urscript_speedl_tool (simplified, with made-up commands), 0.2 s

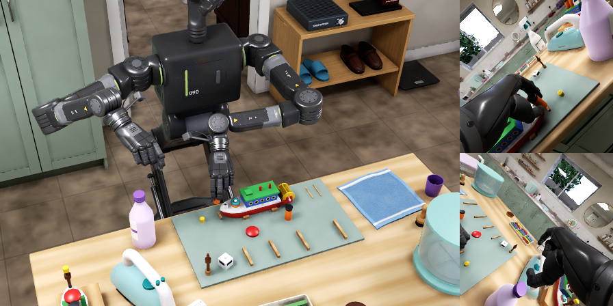R -203 1127 1304, 25 94 -23, 69 -34 -64, 39, tips 15 10 115, 15 84 116, 7 43 74, -10 40 66, -21 39 59. L -26 1346 1421, 2 96 -30, -8 30 95, 14, tips 15 -33 124, 24 -62 125, 6 -62 124, -9 -40 59, -21 -40 54. Base. Camera 1429, 1 64 77, 100 -1 0

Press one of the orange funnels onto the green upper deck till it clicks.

right: speedl(in_tool([0.000, 0.000, 0.000, 0.00, 0.00, 0.00]), a=5)
right: rq_move(151)
right: set_thumb([0.000, 0.000, 0.000])
right: set_index([0.000, 0.000, 0.000])
right: set_middle([0.000, 0.000, 0.000])
right: set_ring([0.000, 0.000, 0.000])
right: set_little([0.000, 0.000, 0.000])
left: speedl(in_tool([-0.186, -0.013, -0.121, -0.06, -0.04, -0.15]), a=5)
left: rq_move(255)
left: set_thumb([0.001, -0.002, -0.005])
left: set_index([0.000, 0.000, 0.000])
left: set_middle([0.000, 0.000, 0.000])
left: set_ring([0.000, 0.000, 0.000])
left: set_little([-0.001, -0.004, -0.005])
set_base([0.000, 0.000, 0.00])
